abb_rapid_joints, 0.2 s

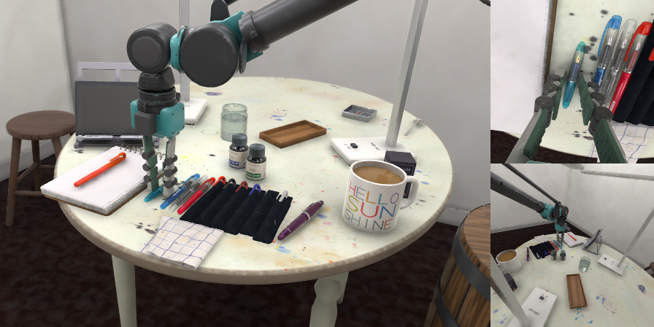R joints -90 49 121 0 90 105, 211 739 20, 0 0 -100, -26 -97 0, 22. Camera -484 476 432, 89 13 -44, 17 -98 5
MoveAbsJ [-90.0,49.4,120.8,-0.1,90.0,104.8], vmax, fine, tool0;
g_MoveTo 21.6;

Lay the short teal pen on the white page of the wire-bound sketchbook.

MoveAbsJ [-90.0,49.5,120.8,-0.1,90.0,104.8], vmax, fine, tool0;
g_MoveTo 7.6;
